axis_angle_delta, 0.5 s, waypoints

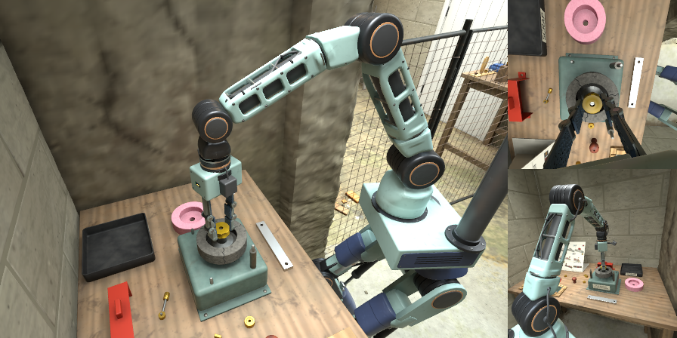R 532 116 985, 0 1 -100, -77 -64 0, 39. Base. Camera 474 648 1527, -3 -82 -58, -100 4 0

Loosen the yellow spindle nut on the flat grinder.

position: -0.2 -0.1 0.0; rotation: 0.00 -0.01 1.00 64.1; gripper: 2.8
base: 0.0 0.0 0.0
